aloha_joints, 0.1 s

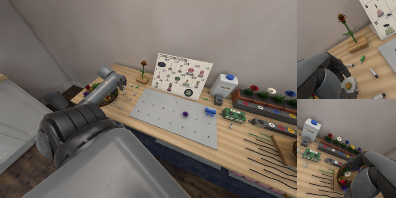R joints 30 79 2 127 74 -93 43, 520 -312 419, 0 0 -100, 100 0 0, 96, tips 17 -13 122, 29 106 123, 6 107 125, -18 107 121. L joints -31 40 30 121 34 -69 29, 361 586 133, 0 -1 -100, -82 -57 0, 35, tips 18 -22 123, 26 -74 124, 6 -72 124, -14 -43 56. Torso joints 718. Base. Head 45 50. Camera 105 55 649, 46 46 -77, 71 -71 0
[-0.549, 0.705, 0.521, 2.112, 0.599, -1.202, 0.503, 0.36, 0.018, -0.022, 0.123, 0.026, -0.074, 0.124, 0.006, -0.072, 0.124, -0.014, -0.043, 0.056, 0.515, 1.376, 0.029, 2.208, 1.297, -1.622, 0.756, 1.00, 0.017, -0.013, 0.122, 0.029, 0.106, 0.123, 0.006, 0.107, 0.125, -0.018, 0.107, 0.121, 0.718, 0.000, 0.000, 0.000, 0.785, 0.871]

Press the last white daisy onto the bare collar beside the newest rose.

[-0.555, 0.721, 0.598, 2.013, 0.645, -1.183, 0.459, 0.21, 0.020, -0.037, 0.120, 0.025, -0.065, 0.123, 0.006, -0.067, 0.123, -0.013, -0.043, 0.056, 0.516, 1.376, 0.028, 2.208, 1.296, -1.622, 0.756, 1.00, 0.017, -0.013, 0.122, 0.029, 0.106, 0.124, 0.006, 0.107, 0.125, -0.018, 0.107, 0.121, 0.718, 0.000, 0.000, 0.000, 0.784, 0.871]
